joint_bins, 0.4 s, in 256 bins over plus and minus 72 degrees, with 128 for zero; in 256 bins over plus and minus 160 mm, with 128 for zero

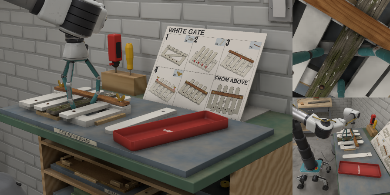R joints 64 18 -78 78 -115 87 -42, 522 24 53, 0 0 -100, 16 -99 0, 75, tips 0 -44 199, 38 22 199, -38 22 199. Torso joints 495. Base. Camera -217 -1366 478, 57 78 -26, 80 -60 -3

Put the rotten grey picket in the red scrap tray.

128 128 128 128 128 128 128 76 128 140 128 121 124 128 135 124 128 128 128 128 128
